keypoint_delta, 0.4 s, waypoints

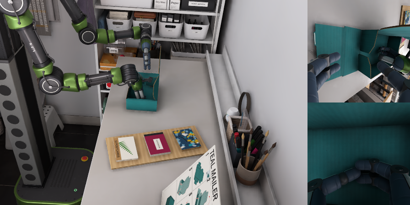R -14 921 1286, 31 94 10, 3 10 -99, 0, tips 0 -6 127, 12 3 130, -12 2 126. L 0 838 1492, 8 74 -67, -4 -67 -74, 70, tips 0 44 144, 12 -43 146, -12 -43 145. Base. Camera 923, 3 59 81, 100 -5 0

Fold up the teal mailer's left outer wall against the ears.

R498513500500498507500500499t500498501i500501500m500502505 L502510491567572581504514584t500495495i500503495m500503495 B500500500
